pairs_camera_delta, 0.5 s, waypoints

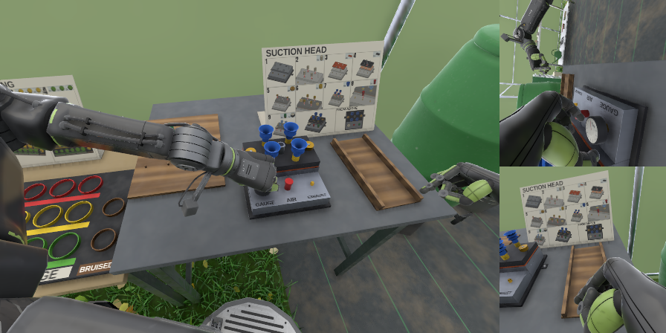R 416 56 482, -71 39 58, 10 -77 64, 0, tips 21 44 80, 17 47 124, 6 43 74, -10 40 66, -22 39 60. L 30 38 519, 19 13 97, -94 -27 22, 32, tips 16 -14 124, 15 -79 125, 6 -43 74, -10 -40 65, -21 -39 58. Base. Head 10 49. Camera 506, 0 -66 -75

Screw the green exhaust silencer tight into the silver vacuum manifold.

R: position x=-1 y=+0 z=-1 rotation rx=+0.1 ry=+0.0 rz=-0.1 thumb thumb_x=+0 thumb_y=+0 thumb_z=+0 index index_x=+0 index_y=+1 index_z=+1 middle middle_x=+0 middle_y=+0 middle_z=+0 ring ring_x=+0 ring_y=+0 ring_z=+0 little little_x=+0 little_y=+0 little_z=+1 | L: position x=-77 y=-72 z=+20 rotation rx=-0.9 ry=-8.1 rz=-9.8 grip=-12 thumb thumb_x=-1 thumb_y=-7 thumb_z=+1 index index_x=+0 index_y=+8 index_z=+0 middle middle_x=-1 middle_y=-1 middle_z=+1 ring ring_x=+0 ring_y=+1 ring_z=+1 little little_x=+0 little_y=+0 little_z=+2 | base forward=+0 left=+0 turn_left=+0.0
